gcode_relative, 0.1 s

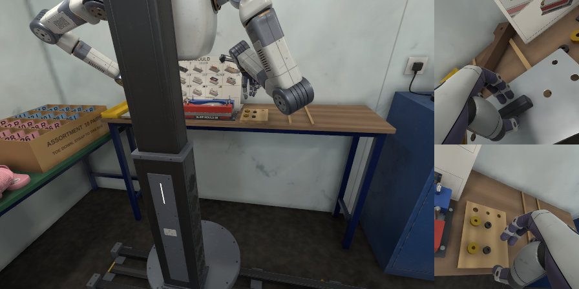R 374 -224 960, 0 0 -100, 91 -41 0, 40, tips 14 19 124, 23 74 125, 6 74 126, -10 40 66, -21 40 59. L 407 346 870, 5 0 -100, -100 3 -5, 28, tips 15 -25 124, 23 -69 125, 6 -68 125, -10 -40 66, -21 -39 60. Base. Camera -680 -310 1234, 87 21 -45, 21 -98 -5

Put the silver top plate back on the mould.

T1 G91 G1 X0.0 Y0.0 Z0.0 A0.0 B0.0 C0.0 S40.7
T2 G91 G1 X-0.2 Y0.8 Z-1.2 A0.0 B0.0 C0.0 S28.4
